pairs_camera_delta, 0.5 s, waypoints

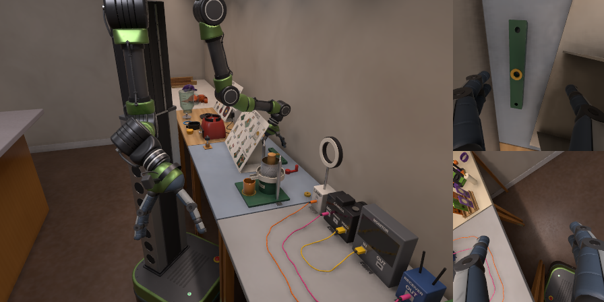R -130 180 639, 12 99 -8, -98 13 17, 126, tips 0 -75 146, 12 74 147, -12 74 147. L 268 -21 1624, 14 88 46, -96 24 -17, 124, tips 0 71 146, 12 -70 147, -12 -70 147. Base. Camera 745, 0 -90 -43

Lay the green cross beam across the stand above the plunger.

R: position x=+0 y=+0 z=+0 | L: position x=-7 y=+39 z=+15 rotation rx=-1.6 ry=-2.5 rz=+5.2 grip=-1 thumb thumb_x=+0 thumb_y=-1 thumb_z=+0 index index_x=+0 index_y=+0 index_z=+0 middle middle_x=+0 middle_y=+0 middle_z=+0 | base forward=+0 left=+0 turn_left=+0.0
